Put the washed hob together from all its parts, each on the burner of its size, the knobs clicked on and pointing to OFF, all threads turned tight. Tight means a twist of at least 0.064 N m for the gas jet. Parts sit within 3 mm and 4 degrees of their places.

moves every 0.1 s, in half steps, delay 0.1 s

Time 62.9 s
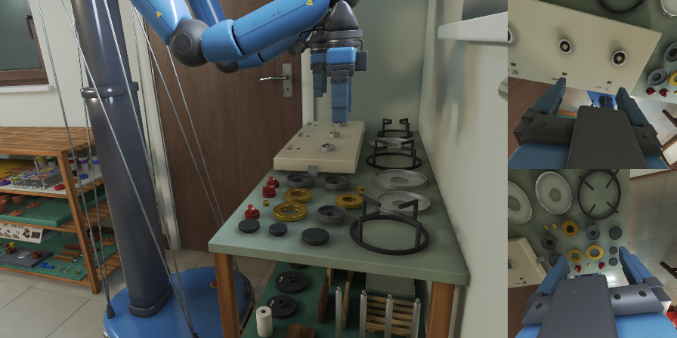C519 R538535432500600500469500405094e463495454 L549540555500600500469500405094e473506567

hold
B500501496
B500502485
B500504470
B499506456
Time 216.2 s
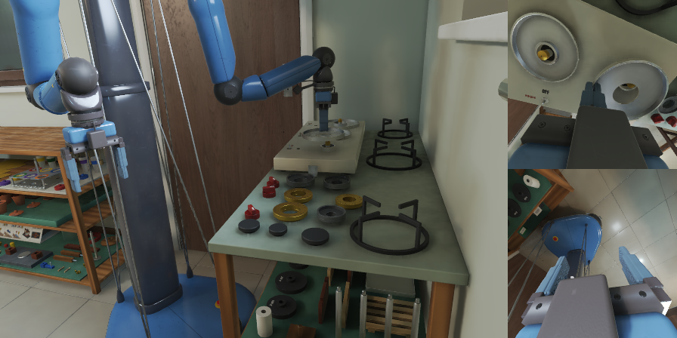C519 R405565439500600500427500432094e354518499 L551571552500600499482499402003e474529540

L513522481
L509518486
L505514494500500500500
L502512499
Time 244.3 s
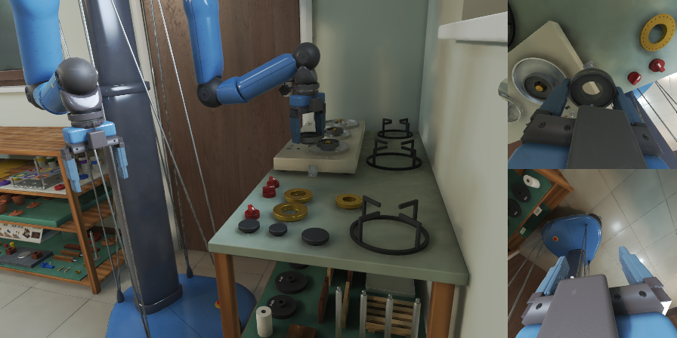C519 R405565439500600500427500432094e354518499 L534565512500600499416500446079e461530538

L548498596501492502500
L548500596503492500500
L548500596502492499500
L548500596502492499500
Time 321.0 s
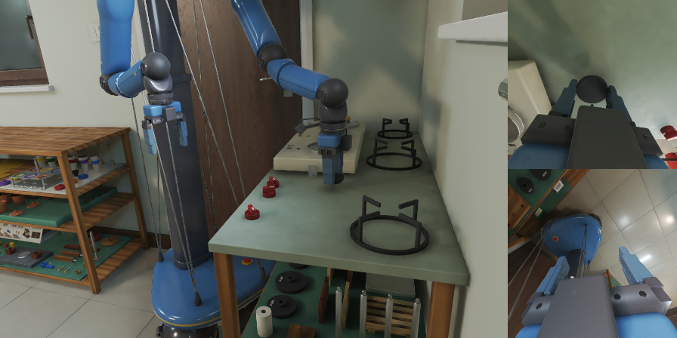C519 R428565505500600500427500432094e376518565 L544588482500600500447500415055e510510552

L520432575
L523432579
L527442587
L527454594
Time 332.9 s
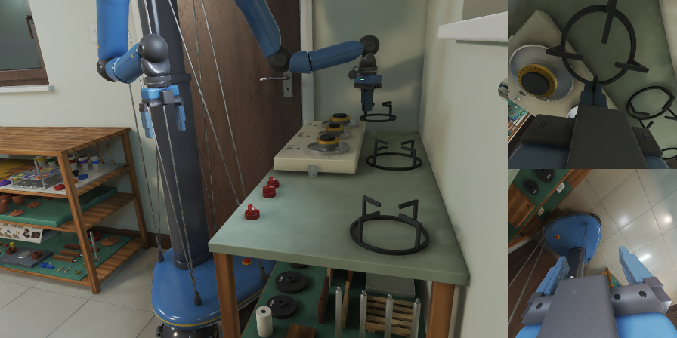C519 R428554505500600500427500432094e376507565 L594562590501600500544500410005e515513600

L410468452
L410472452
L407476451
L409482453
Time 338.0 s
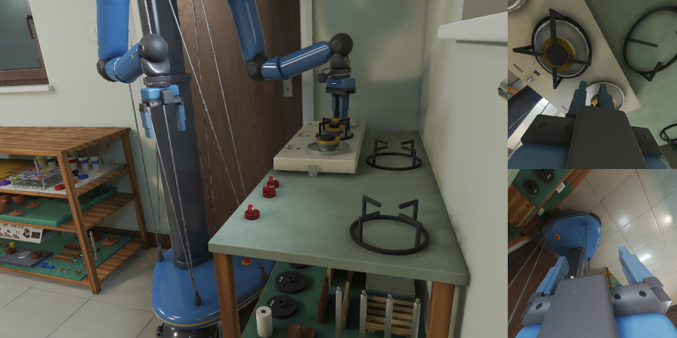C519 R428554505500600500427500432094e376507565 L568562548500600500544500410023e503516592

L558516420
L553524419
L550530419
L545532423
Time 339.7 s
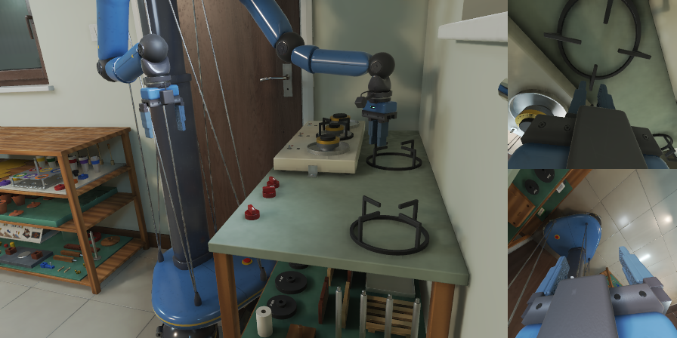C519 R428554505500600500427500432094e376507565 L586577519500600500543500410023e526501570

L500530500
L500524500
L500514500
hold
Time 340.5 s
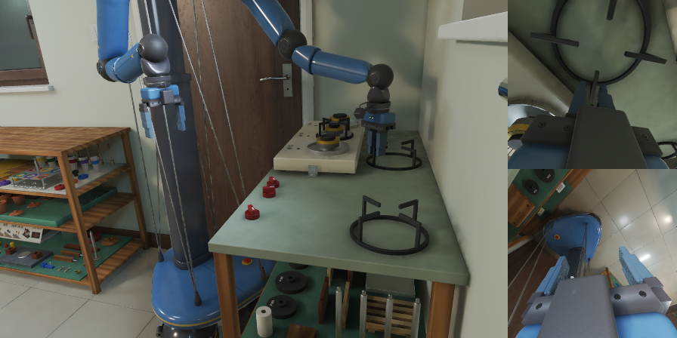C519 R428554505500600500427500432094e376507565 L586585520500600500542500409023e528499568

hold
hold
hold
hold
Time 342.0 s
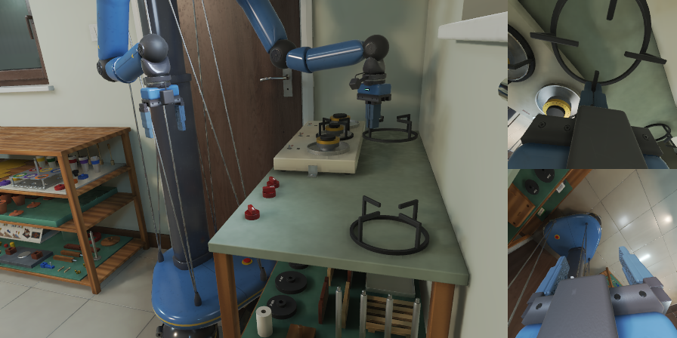C519 R428554505500600500427500432094e376507565 L583562528500600499542500409005e520507577

L476466599
L473484606
L473494609
L471498610502498499500
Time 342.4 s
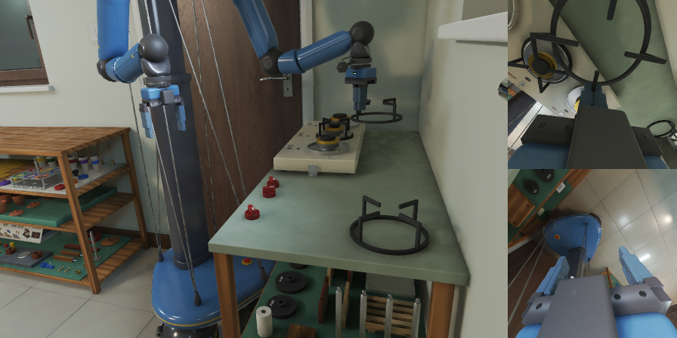C519 R428554505500600500427500432094e376507565 L578554549500600499543499410005e511513589

L471498610
L473498606
L473500609
L473500609
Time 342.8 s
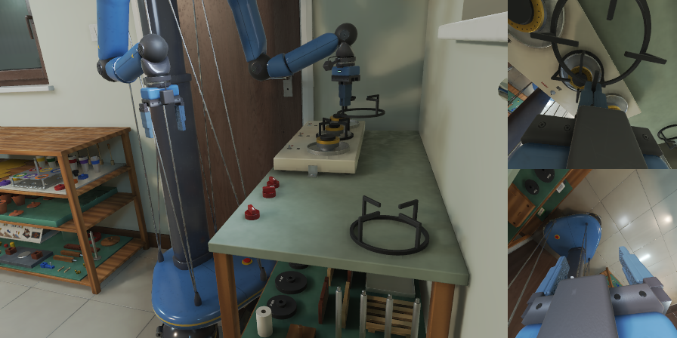C519 R428554505500600500427500432094e376507565 L571553576500600499543499410005e497518601

L475500605
L476500599503498498500
L478502588
L482504573
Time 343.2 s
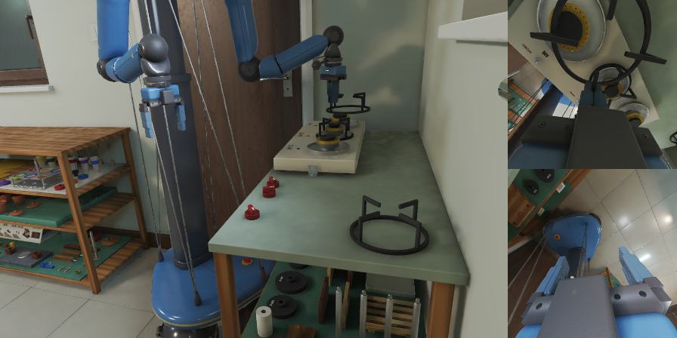C519 R428554505500600500427500432094e376507565 L566554598500600499544499410005e489519604

L488508551
L494514532
L497516517
L499512506
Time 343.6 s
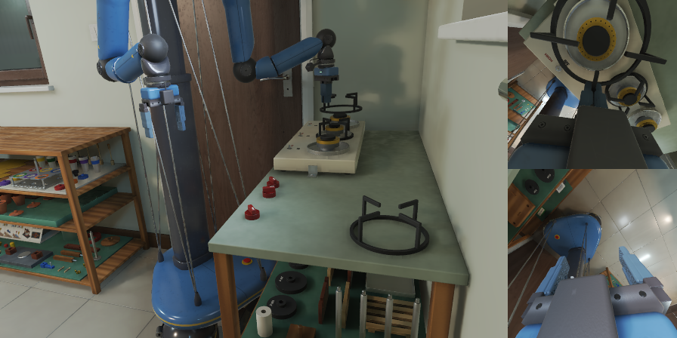C519 R428554505500600500427500432094e376507565 L563556608500600500544500410005e486519604

hold
L500500500
hold
hold
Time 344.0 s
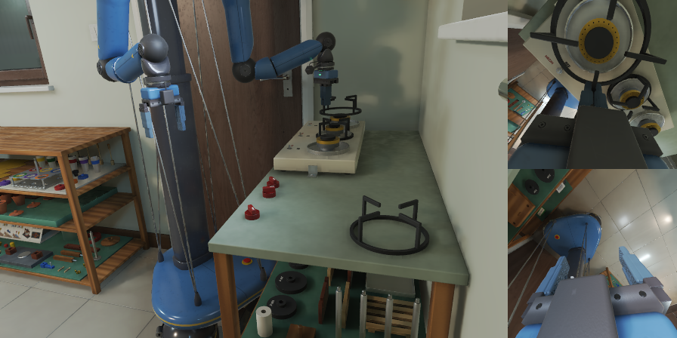C519 R428554505500600500427500432094e376507565 L563558609500600500544500410005e486519604

L500506500
L500516500
L500526500
L501530502
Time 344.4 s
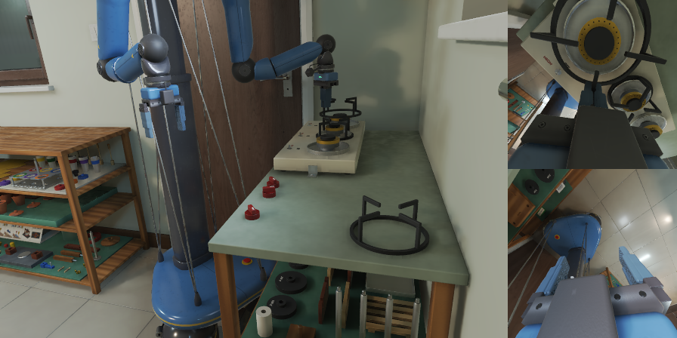C519 R428554505500600500427500432094e376507565 L563561609500600500544500410005e485519604

L501528502
L500522500
L500516500
L500512500
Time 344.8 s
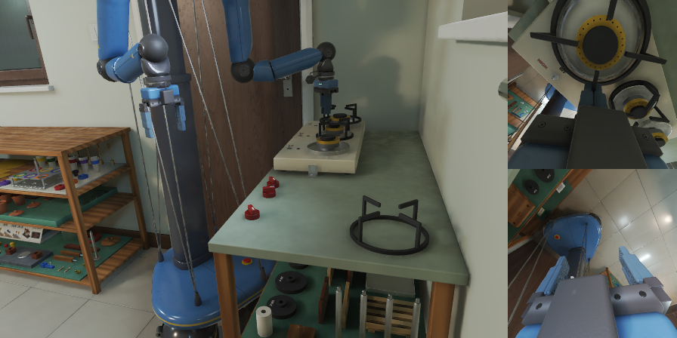C519 R428554505500600500427500432094e376507565 L563568609500600500544500410005e484519604

L500508500
L500508500
hold
hold
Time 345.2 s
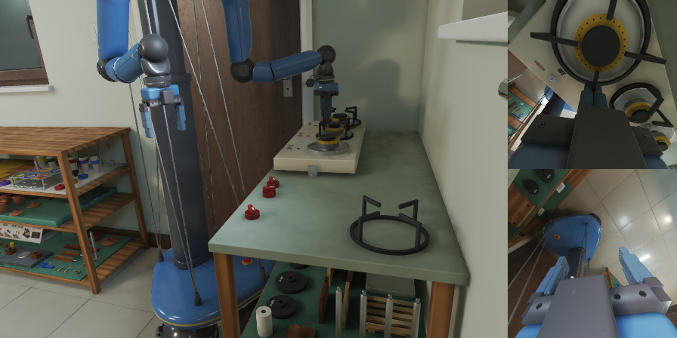C519 R428554505500600500427500432094e376507565 L563570609500600500544500410005e484519604

hold
hold
L500502500
L500506500
L500506500
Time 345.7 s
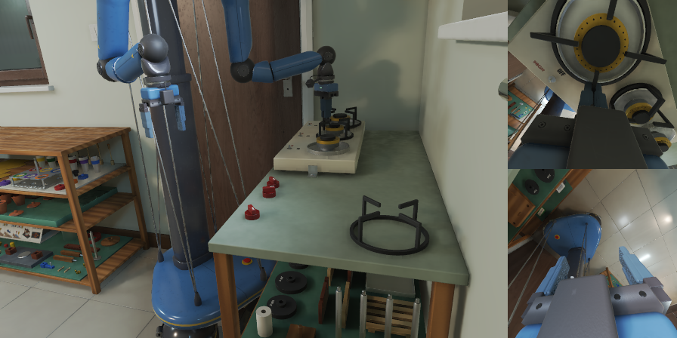C519 R428554505500600500427500432094e376507565 L563571609500600500544500410005e484519604

L500508500500500500512
hold
hold
hold
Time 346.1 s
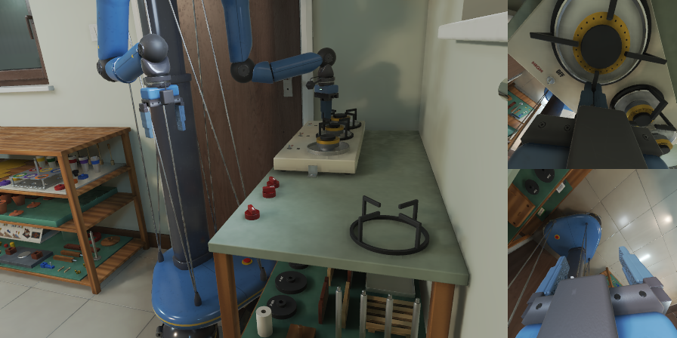C519 R428554505500600500427500432094e376507565 L563572609500600500544500410008e484519604

hold
hold
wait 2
L498492501
L498484501
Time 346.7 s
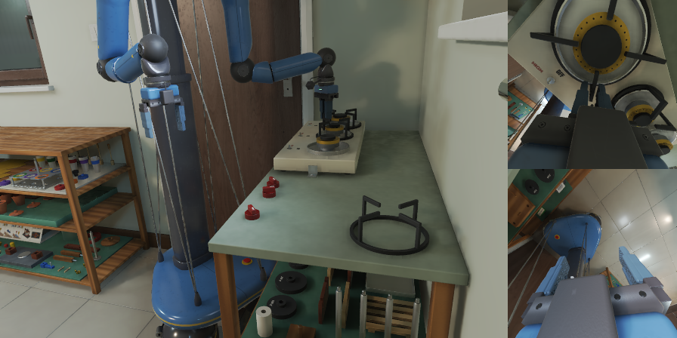C519 R428554505500600500427500432094e376507565 L563572609500600500544500410017e484519604

L500472500
L500462500
L500468500
L500480500
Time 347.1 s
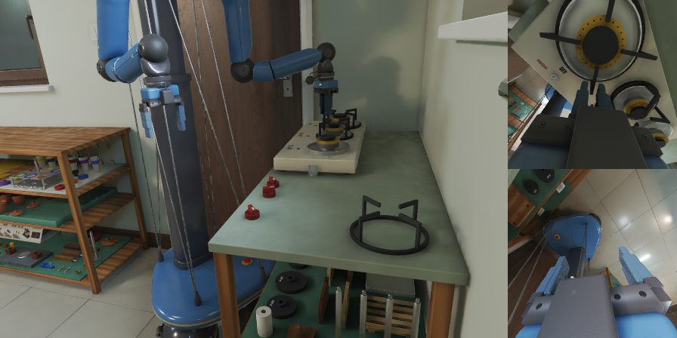C519 R428554505500600500427500432094e376507565 L563565609500600500544500410017e484519604

L500490500
hold
hold
hold
B502496500
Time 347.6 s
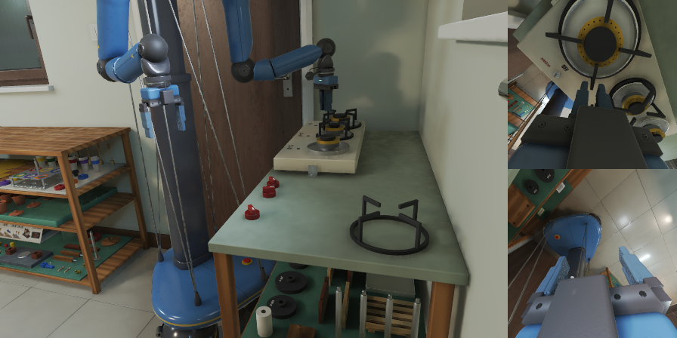C519 R428554505500600500427500432094e376507565 L563564609500600500544500410017e485519604

B506488500
B512478500
L497496492502500499500 B516470500
B520462500
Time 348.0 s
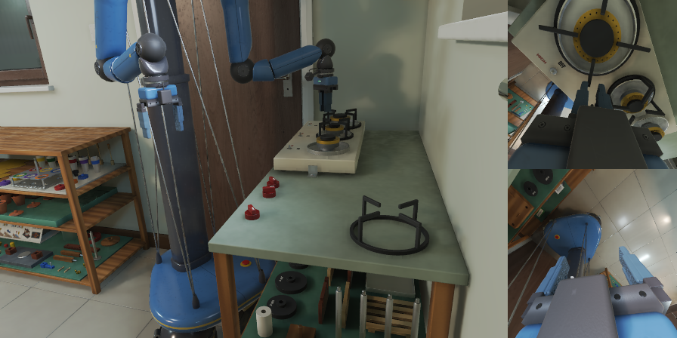C519 R426553499500600499427499432094e373507556 L561564603500600499544499410017e481519595

B523456500
B526451499
B528447499
B529444500
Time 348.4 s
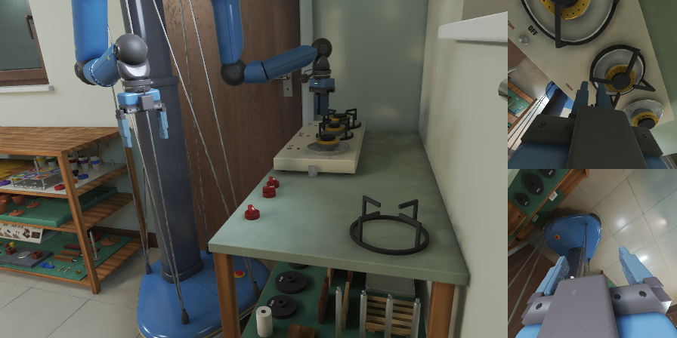C519 R418554477500600500427500432094e365507533 L553564580500600500544500410017e473519572

B530442500
B531441500
B531442500
B530444500
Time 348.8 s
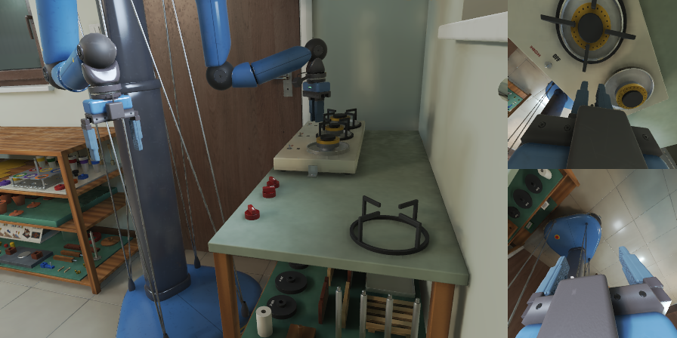C519 R410554452500600500427500432094e358507512 L545564556500600500544500410017e466519551

B528447499
B525451499
B522457500
B519464500
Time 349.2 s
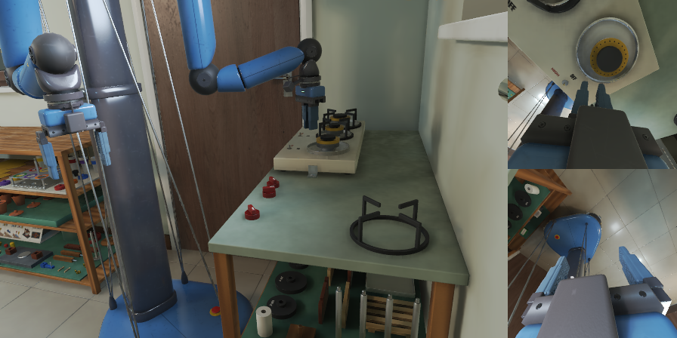C519 R400554426500600500427500432094e349507487 L536564530500600500544500410017e457519526

B516471500
B511479500
B507487500
hold
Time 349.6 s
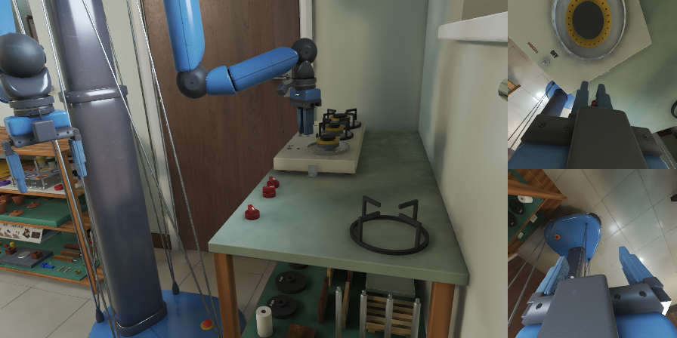C519 R395554411500600500427500432094e343507471 L530563514500600501544500410017e451519510

hold
hold
hold
hold
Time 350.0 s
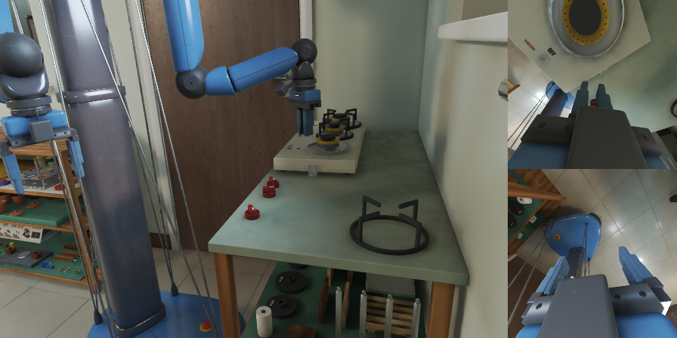C519 R395554412500600500426500432094e343507471 L530564515500600500544500410017e451519510

hold
L502500489500504500500 B500500500
L506502481500510500500
L510504466500520500500
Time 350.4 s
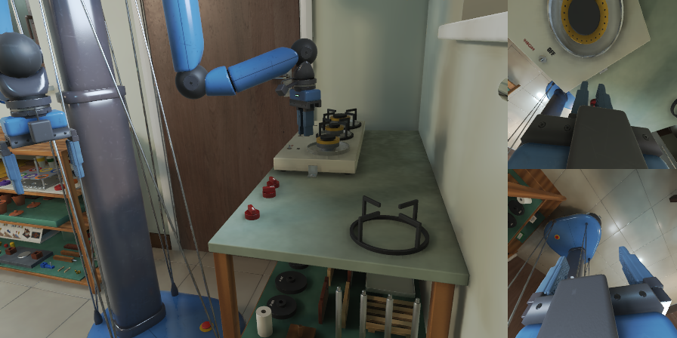C519 R395554411500600500427500432094e343507471 L530564513500600500543500410017e452519510

L512504452500528500506
L513504441500532500500
L515504432500534500500
L516506431500534500500
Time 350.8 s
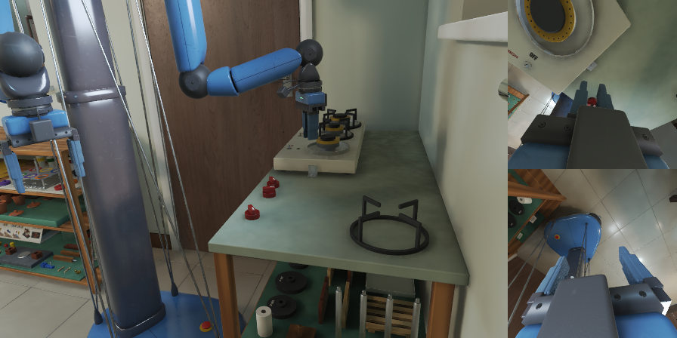C519 R395554412500600500427500432094e343507471 L533565504500600500524500403023e454519510

L517506433498536501500
L516506434497536500500
L516504434499534498500
L516504434500536500500
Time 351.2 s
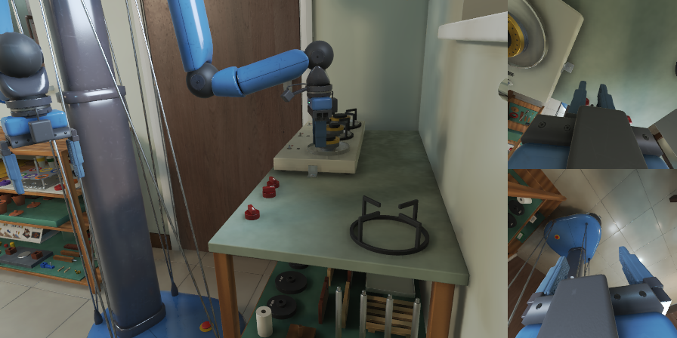C519 R395554411500600500427500432094e343507471 L537566487500600500494500400023e461518507

L516504434500536500500
L517506433498534501500
L517506433498536501500
L516506434499536498500
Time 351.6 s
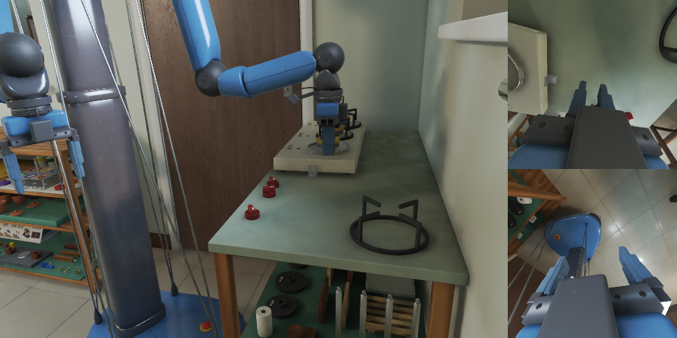C519 R395554411500600500427500432094e343507471 L541568472500600500467500406023e469517502

L516506434499534498500
L516504434500534500500
L516504434500536500500
L516504434498536501500
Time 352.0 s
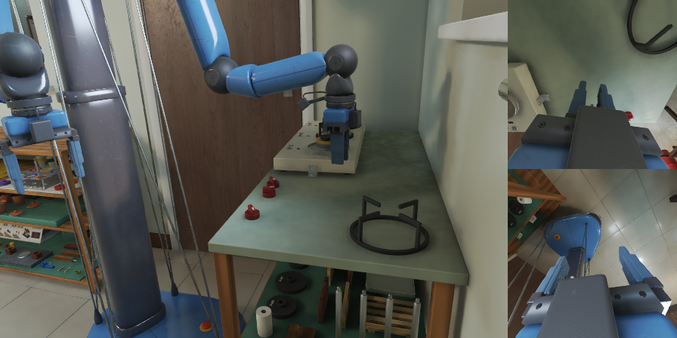C519 R395554411500600500427500432094e343507471 L544569458500600500446501416023e474515497

L516504431498536501500
L516504431499536498500
L515506437499534498500
L514504445500530500500
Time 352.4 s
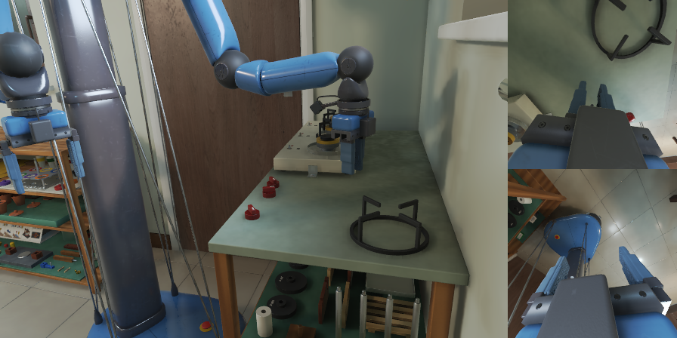C519 R395554411500600500427500432094e343507471 L548570441500600500422500437023e484510487

L511502455500528500500
L507502470498526501500
L505504479497522500500
L503506478499514498500
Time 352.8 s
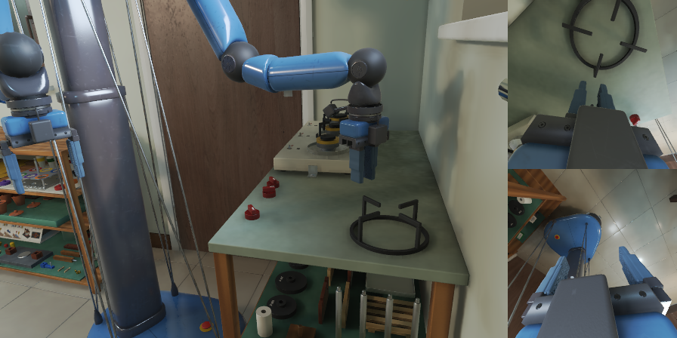C519 R395554411500600500427500432094e343507471 L550571433500600500412500453023e487507482

L505510474
L506514478
L503516488
hold
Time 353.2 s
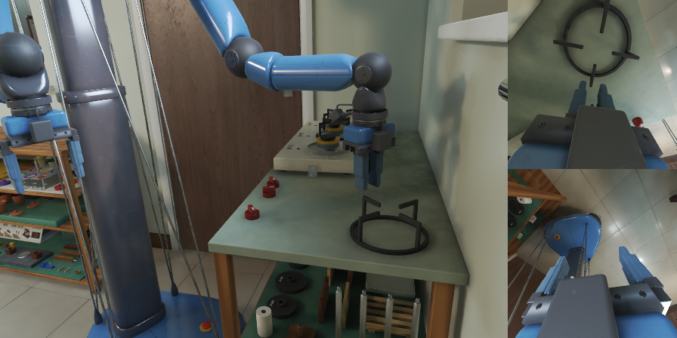C519 R395554411500600500427500432094e343507471 L551574428500600500409500459023e490504478

L500502500
hold
hold
L499510506
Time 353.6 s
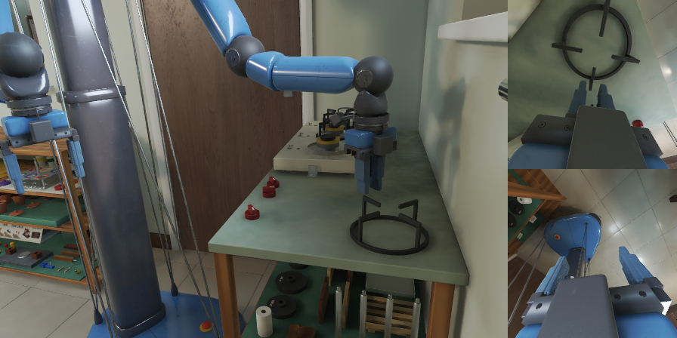C519 R395554411500600500427500432094e343507471 L551575427500600500409500459023e490504478

L499522508501500502500
L498532507
L500534503
L500530503
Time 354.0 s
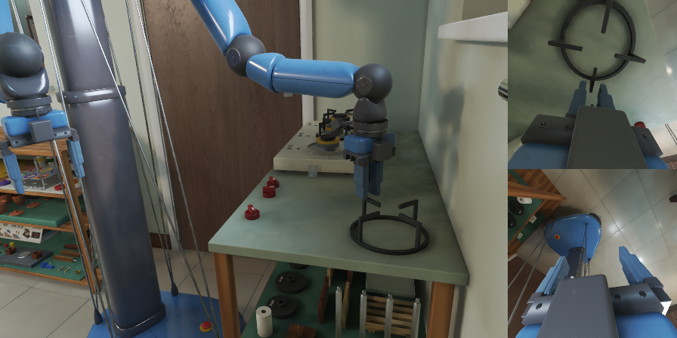C519 R395554411500600500427500432094e343507471 L551579429500600500409500459023e491504478

L500524500
L500512500
L500502500
hold
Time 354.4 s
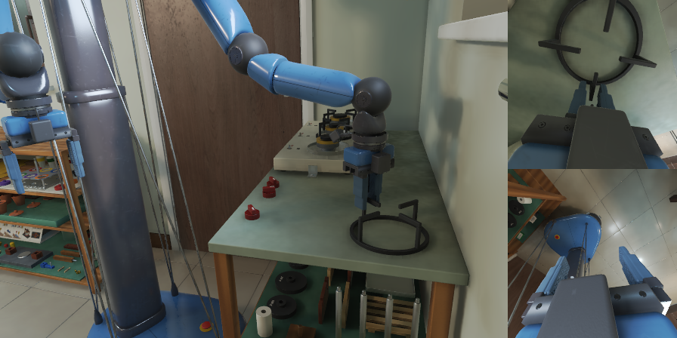C519 R395554411500600500427500432094e343507471 L551584429500600500409500459023e492503477

L498500501500500500476
hold
hold
hold
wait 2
